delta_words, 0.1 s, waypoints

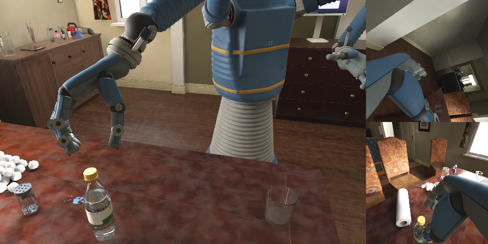R -225 329 523, 7 89 -45, -97 -4 -22, 71, tips 26 27 198, 37 123 200, 7 123 200, -22 124 194. L 728 339 1118, -75 -4 -66, -62 -29 73, 154, tips 26 17 196, 37 -167 199, 7 -168 200, -22 -169 194. Camera 1381, -1 47 88, 100 2 0

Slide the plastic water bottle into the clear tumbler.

R left 2 down 6 near 2 cw 1 close 6t500505500i500495500m500495500r500495500 L right 0 tipaway 0
